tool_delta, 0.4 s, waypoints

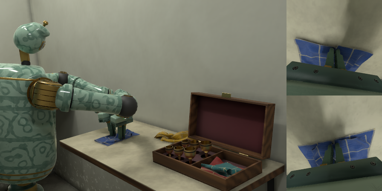R -157 571 1704, -10 99 13, -75 1 -67, 9. L -208 572 1763, 11 98 -13, 76 0 65, 5. Base. Camera 586, -2 21 98, 100 8 0

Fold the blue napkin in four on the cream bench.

R501500500500500500496 L501500499500500500502 B500500500
